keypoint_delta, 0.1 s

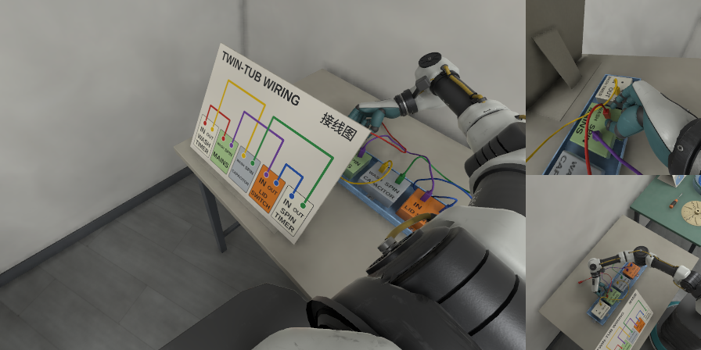R 266 489 508, -47 71 -52, -71 4 70, 12, tips 14 29 124, 16 67 125, 7 44 65, -10 43 58, -22 41 53. Base. Camera 557, 2 80 60, 100 -3 0

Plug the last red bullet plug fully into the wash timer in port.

R512490516501502499496503507t501497501i499502500m500500506r500499502l501498503 B500500500
